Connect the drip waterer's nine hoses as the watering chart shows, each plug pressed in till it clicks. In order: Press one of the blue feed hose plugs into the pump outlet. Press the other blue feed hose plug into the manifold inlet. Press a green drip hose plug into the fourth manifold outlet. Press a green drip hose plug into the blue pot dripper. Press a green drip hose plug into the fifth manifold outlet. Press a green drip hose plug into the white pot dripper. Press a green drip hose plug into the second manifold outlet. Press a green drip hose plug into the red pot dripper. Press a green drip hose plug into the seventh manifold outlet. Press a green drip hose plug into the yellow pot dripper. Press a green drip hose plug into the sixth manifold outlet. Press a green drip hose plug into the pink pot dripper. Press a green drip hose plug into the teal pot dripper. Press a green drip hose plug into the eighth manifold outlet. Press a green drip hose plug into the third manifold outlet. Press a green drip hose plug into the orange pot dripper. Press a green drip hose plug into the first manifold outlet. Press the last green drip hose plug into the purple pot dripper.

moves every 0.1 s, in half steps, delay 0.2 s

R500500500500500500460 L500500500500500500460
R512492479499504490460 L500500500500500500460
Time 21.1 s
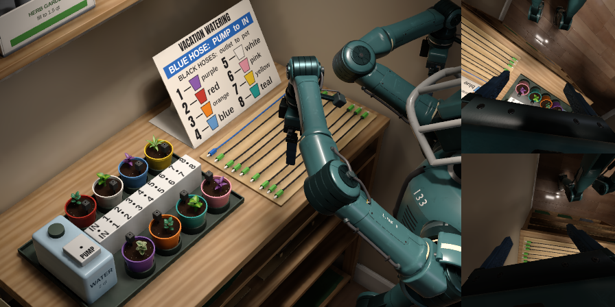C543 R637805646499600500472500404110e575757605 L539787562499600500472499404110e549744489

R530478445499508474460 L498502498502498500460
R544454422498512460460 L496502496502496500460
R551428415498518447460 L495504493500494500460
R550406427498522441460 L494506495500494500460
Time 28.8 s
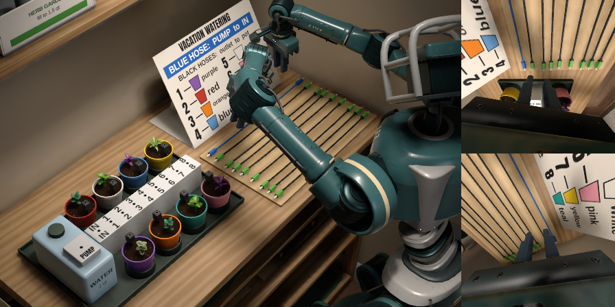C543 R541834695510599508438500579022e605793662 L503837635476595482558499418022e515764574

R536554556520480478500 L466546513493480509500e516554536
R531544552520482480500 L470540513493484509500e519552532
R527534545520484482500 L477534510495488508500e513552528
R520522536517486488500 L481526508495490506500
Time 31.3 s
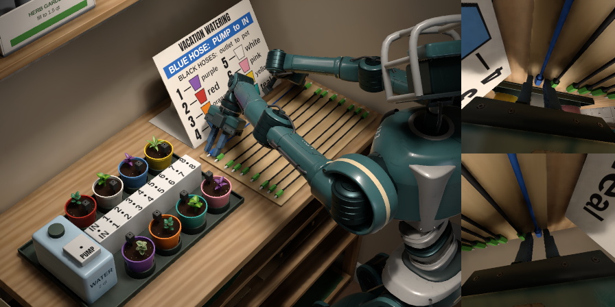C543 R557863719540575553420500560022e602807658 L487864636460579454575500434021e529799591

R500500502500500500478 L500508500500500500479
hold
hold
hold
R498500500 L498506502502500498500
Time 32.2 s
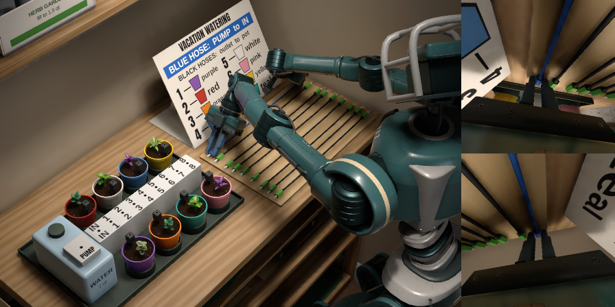C543 R557860718539577551420500560013e603805659 L487862636461581456575500434014e526797590

R481446456485506512500 L498448496520496480500
R477448447482508514500 L497452492524496478500
R474454443482510514500 L495456489526496479500
R476460445482510514500e498490500 L497458492527496477500
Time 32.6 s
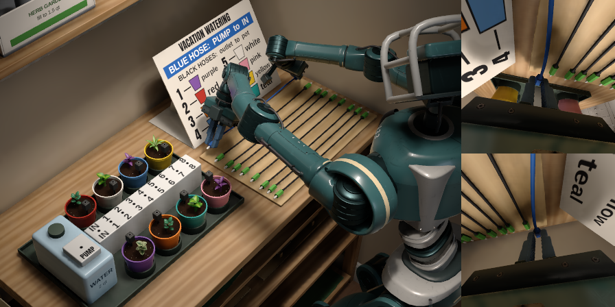C543 R553850711534584543422500563013e606799663 L487853635471589466576500435014e514785580

R475464451482510514500 L499460494527496477500
R476466457482510514500 L499460494527496477500
R476464461484510514500 L500458496526496479500
R476466465486510515500 L500456498526496479500
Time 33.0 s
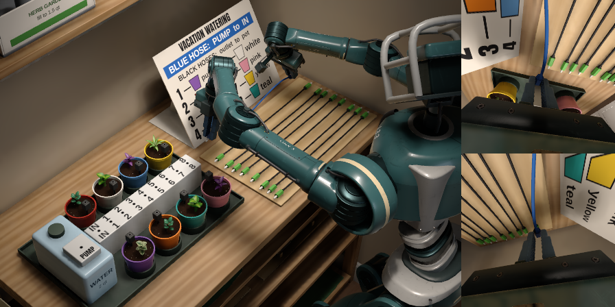C543 R548841699527592529427500568013e606796663 L486844633488598485578500438014e504778566

R477466471486510515500 L502456500526496479500
R477466473487512513500 L502454500526496479500
R477466473489514513500 L504452502528496479500
R477466473490514515500 L504452504528496479500
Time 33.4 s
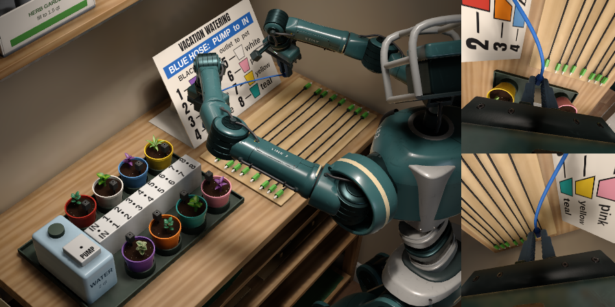C543 R543833692518597516433500574013e604792661 L487834633504600505580500440014e498776555

R480472478491512513500 L502460504522496482500
R484480482493510509500 L500470502515496488500
R491488489 L500484502509496493500
hold
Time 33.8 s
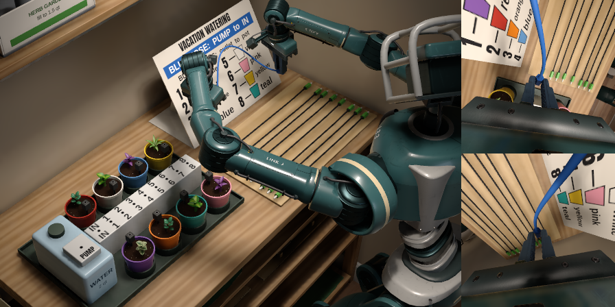C543 R538827687510599508440500580013e603790660 L487824633517596524582500443014e495777547

hold
hold
hold
hold
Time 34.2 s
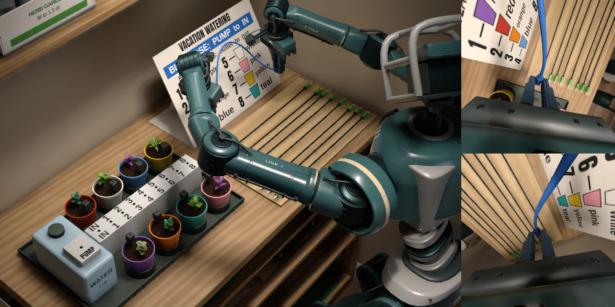C543 R538826686509599507441500581013e602789660 L487823634519595527583500444014e495777547

L500502498
hold
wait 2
B500502504
B499508513
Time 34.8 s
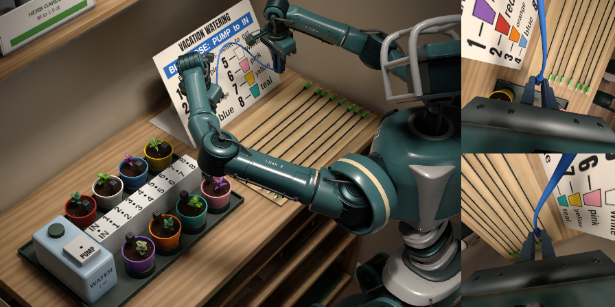C543 R538826686510599507441500581013e603789660 L487823633519595527583500444014e495777546

B497516526
B496524538
B496528545
B496529547
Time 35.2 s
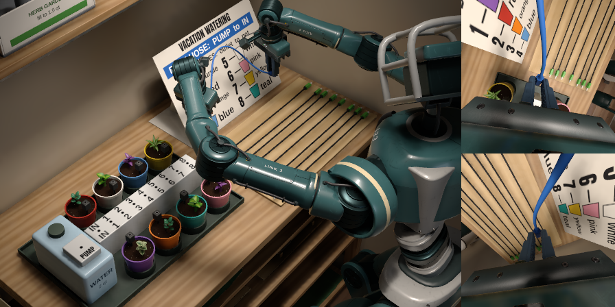C543 R528826677509599507437500578013e591789654 L480823622517595527586500448014e492777532

B496527544
B496522537
B497515526
B499507512
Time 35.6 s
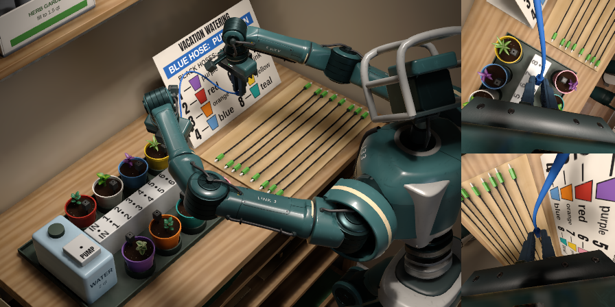C543 R504826653508599509427500568013e570789640 L464823592513594530592500461014e489777506

B501504508
B503509517
B504519531
R495500493500500500500 B505526542
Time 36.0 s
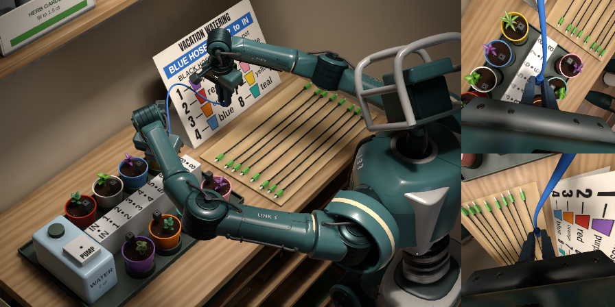C543 R497826646507599509424500565013e564789635 L460823583512595530594500465014e488777498

B505529548
B505529548
B505526543
B504520533
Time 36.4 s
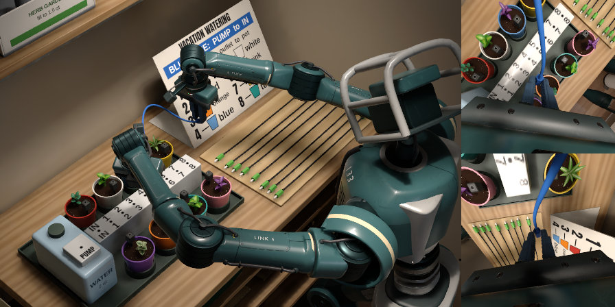C543 R475826622506599509416500554013e542789619 L447823555508595532597500478014e486777473

R502500502 B502512520
hold
hold
hold
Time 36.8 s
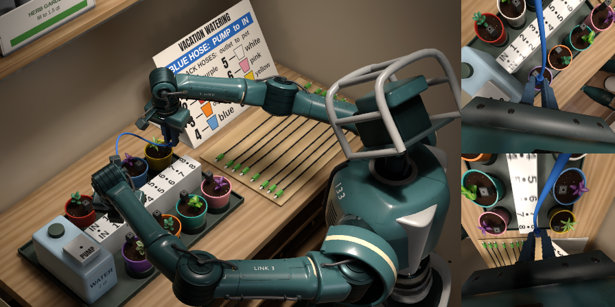C543 R463826604505599510412500547013e533789610 L441823535505594533599500486014e487777460

hold
hold
hold
hold
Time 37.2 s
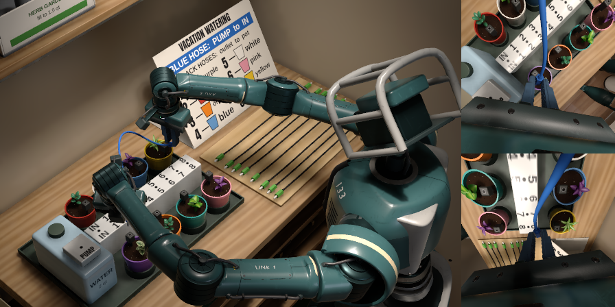C543 R464826605505599510412500547013e533790611 L441823536505595532599500486014e487777461

R489502487496504504500 L487496493508496499500
R479504474489508505500 L474490483516490498500
R470504461485510508500 L460486476524486499500
R465504452483512512500 L451482473530486499500
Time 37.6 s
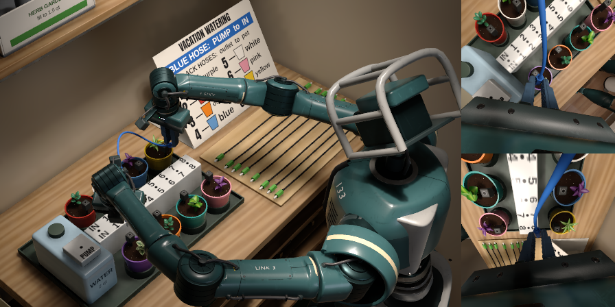C543 R462826603504600507413500549013e532789609 L439823535505593536599500488014e487778459

R461504448482516514500 L447480468532486499500
R462502446482516514500 L443478466534486500500
R461500448482516514500 L443474464534488500500
R461500448482516514500 L443474464534488500500
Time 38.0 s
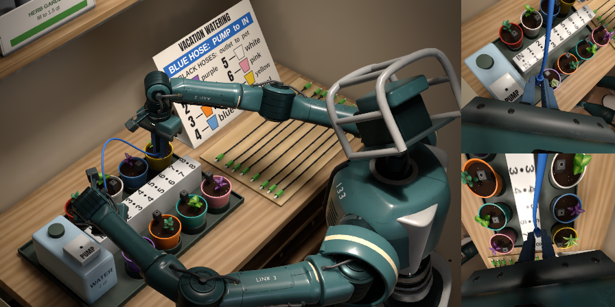C543 R454827591494600493419500559013e530789602 L427818527500581559600500500014e488783452

R463498450482514514500 L447482468530490501500
R465498454484514514500 L454492475524492503500
R470498463487512513500 L469504489516494502500
R477498471489510511500 L480512498510496501500
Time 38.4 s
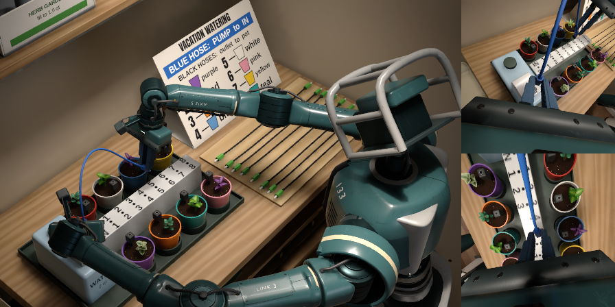C543 R447827581484597482426500567013e529789597 L417814521495567574600500507014e488788451

R484498480493506509500 L490516503
R489498489495504506500 L496512504502498500500
R495498493 L500508504
R496498496 L500506502
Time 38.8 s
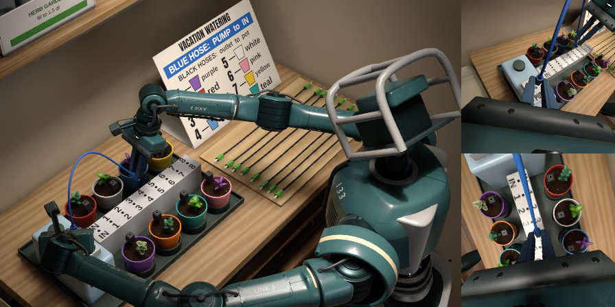C543 R442827575476594477430500572013e528790596 L413816520493562578600500509014e487790452

R498500498500500502500
hold
hold
hold
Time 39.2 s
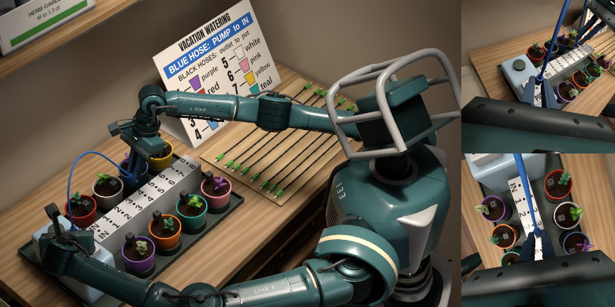C543 R441827574475594476431500572013e528790597 L413818521493561579600500510014e487791452

hold
R500500500
hold
L500498502
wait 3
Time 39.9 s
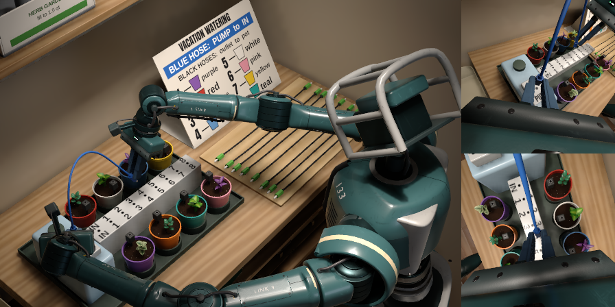C543 R441827574475594476431500572013e528790596 L413817521492562578600500510014e487791452

L506514505
L509526507
L507530507
L504528504
L502524502
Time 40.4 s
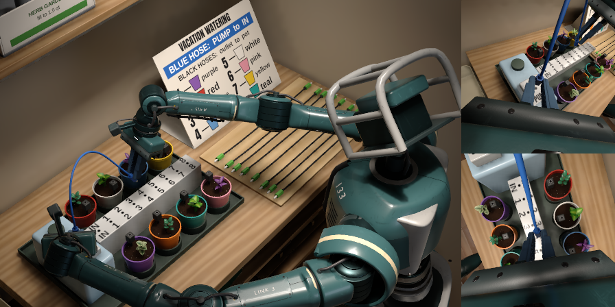C543 R441827574475594476431500572013e528790596 L414821522492562578600500510014e488793451

L500520500
L500518500
L500514500
L500514500
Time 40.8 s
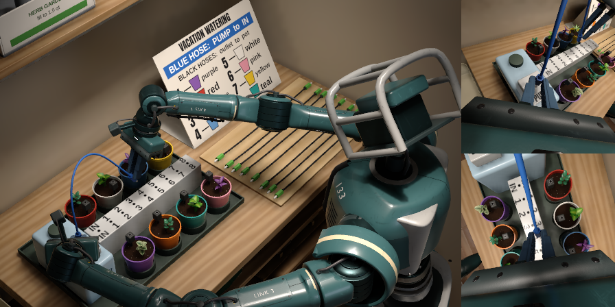C543 R441827574475594476431500572013e528790596 L415826522493562578600500510014e488795451

L500518498
L500520498
L500522496
L501528494
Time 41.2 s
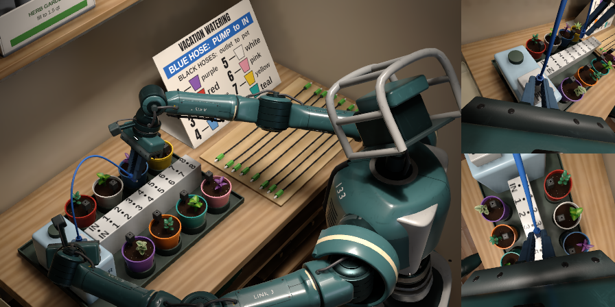C543 R441826574475594476431500572013e528790596 L415829522493561579600500509014e488797451

L501530494
hold
hold
L500512496
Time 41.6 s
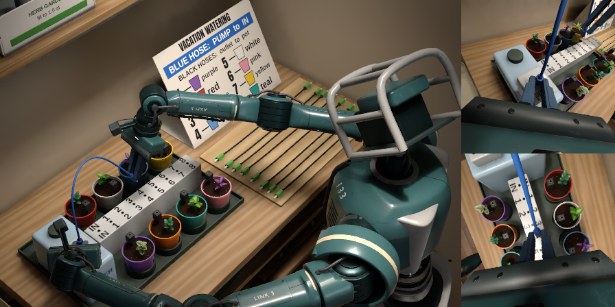C543 R442826574475594476431500572013e528790596 L415831522492559580600501510014e488798450

L500502498
L500500498
hold
hold
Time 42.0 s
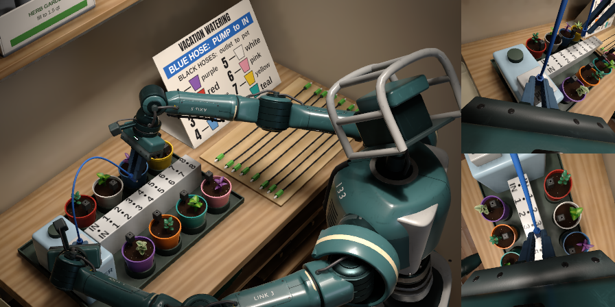C543 R441827574475594476431500572013e528790596 L415831523492561579600500509014e488797450

hold
L501514494
L501526492
L501528492
L501526492
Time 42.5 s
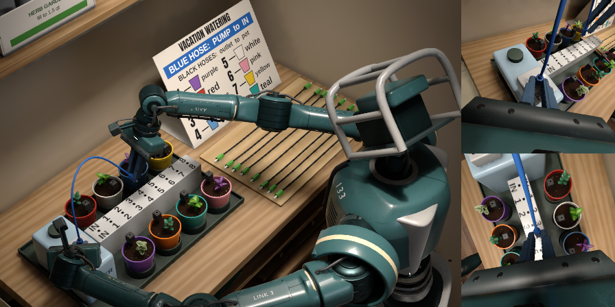C543 R442826574475594476431500572013e528790596 L415831523492560579600501509014e488798450

L501514494
L500502498
L500500498
hold
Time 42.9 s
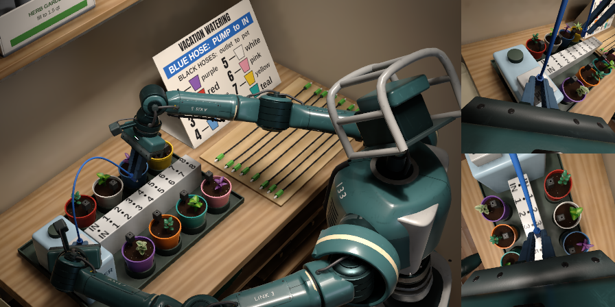C543 R441827574475594476431500572013e528790596 L415831523492560580600501509014e488798450

hold
hold
L501514494498500500500
L501526492494500499500
L501528492492500499500
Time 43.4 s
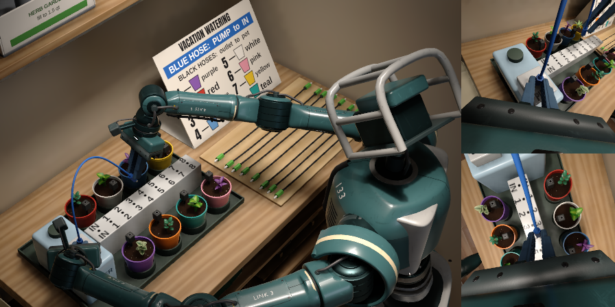C543 R441826574475594476431500572013e528790596 L415831523492561579600500509014e488798451

L501526494490500497500
L500514496
L500502498494502497500
L500500498e500490504
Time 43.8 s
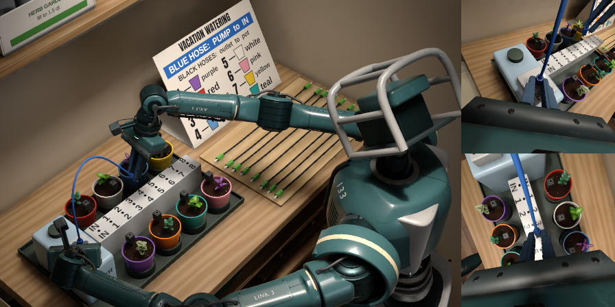C543 R442826574475594476431500572013e528790596 L415831523492562578600501510014e488797451

L500500498500500500500e500492498
hold
hold
L501512494
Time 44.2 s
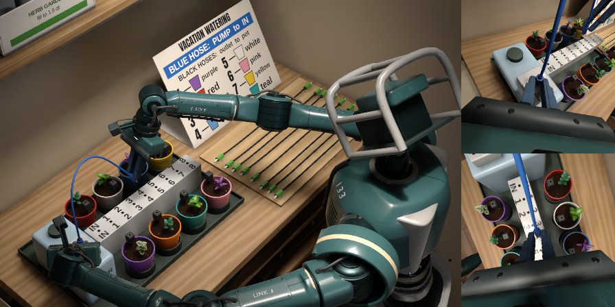C543 R441826574475594476431500572013e528790596 L415831523493563577600501509014e488796451

L501524492
L499528490502500498500
L499528490502500498500
L499528490502500498500
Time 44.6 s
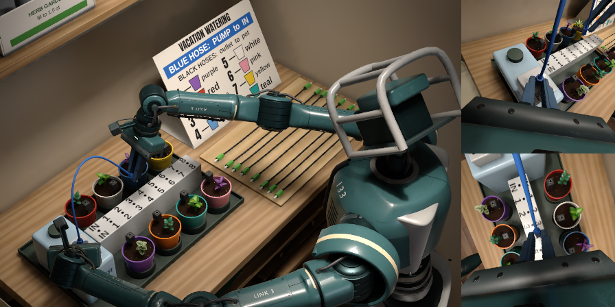C543 R442826574475594476431500572013e529790597 L415831523492561579600501509014e488797451

L499526490500500498500
L501514494
L500504498492500497500
L500500498
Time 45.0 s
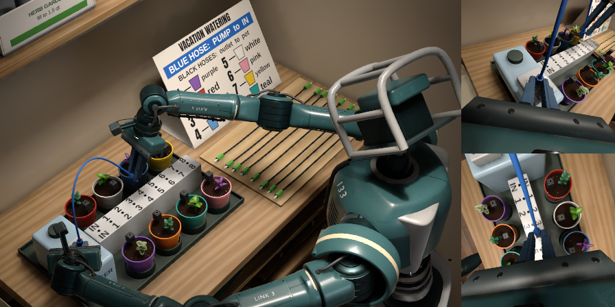C543 R442826574475594476431500572013e529790597 L415831522492556582600501509014e489798450

L500500498496500500500
hold
hold
L499514494500500498500
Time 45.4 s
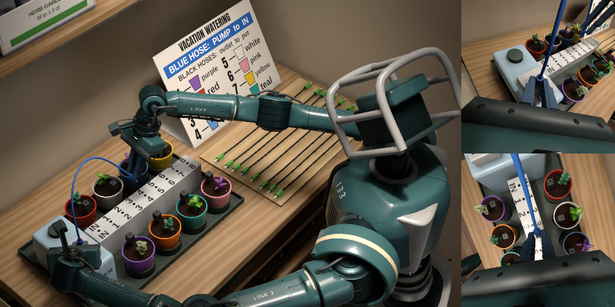C543 R441827574475594476431500572013e528790597 L415831522492559580600500509014e488797450

L499526490
L499528490496500496500
L499528492493500493500
L499528492491500493500
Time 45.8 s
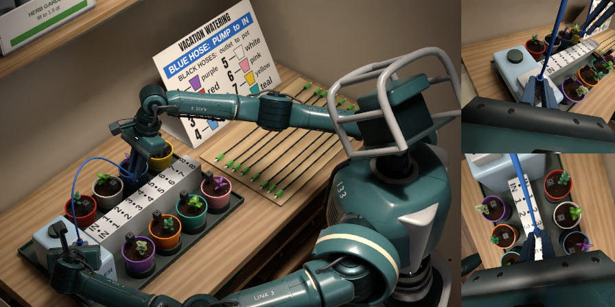C543 R442826574475594476431500572013e529790597 L415831522492557582600500509014e488798451

L499526494491500493500
L498514496490500497500
L500504498
L500500498
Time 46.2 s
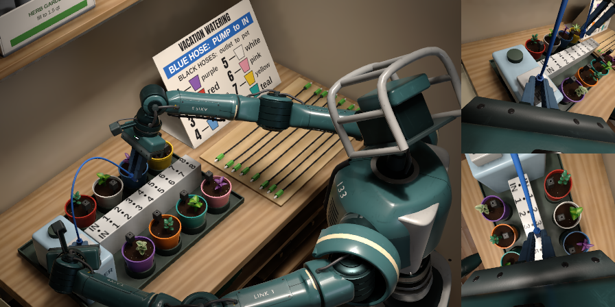C543 R442826574475594476431500572013e529790597 L415831522494560580600498509013e488797452

L500500498498500500500
hold
hold
hold
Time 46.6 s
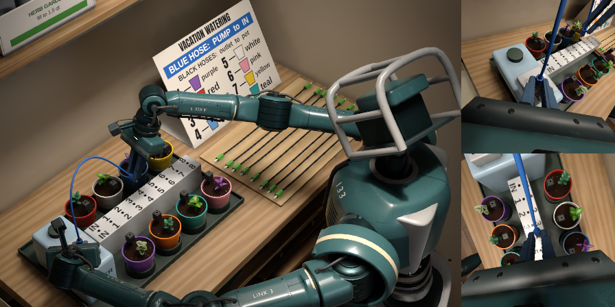C543 R441826574475594476431500572013e528790597 L415831523494561579600498509014e488797452

L501514494
L501526492500500502500
L501528492498500504500
L501528492494500501500
L501528492492500503500
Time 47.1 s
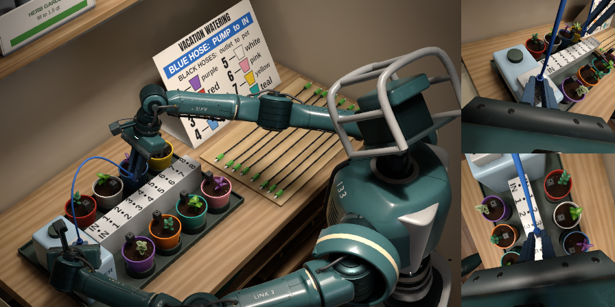C543 R442826574475594476431500572013e529790597 L415831522492559581600501509014e488798450

L501526494
L500514496
L500502498494500497500
L500500498
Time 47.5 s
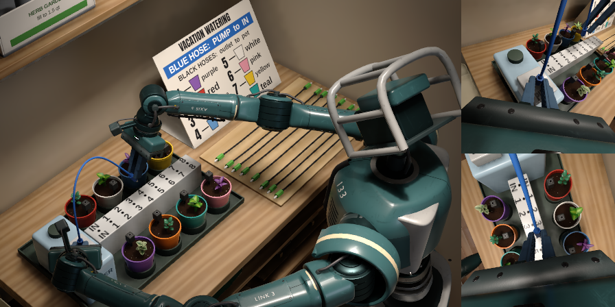C543 R442826574475594476431500572013e528790597 L415831522491560580600503509013e489798449

hold
L500500498498500500500
hold
L500502496
L500514496496500500500
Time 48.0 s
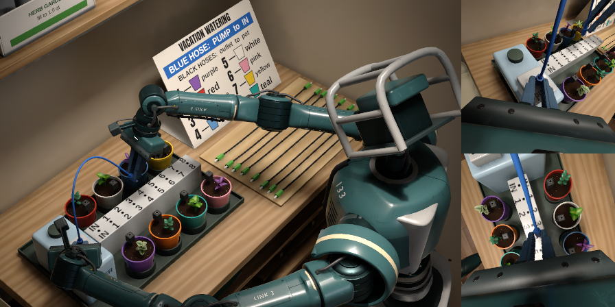C543 R441826574475594476431500572013e528790597 L415831523492561579600502509014e488797450

L501526494492500501500
L501528494488500499500
L501528494486500495500
L500528496485500494500
L500526496486500495500
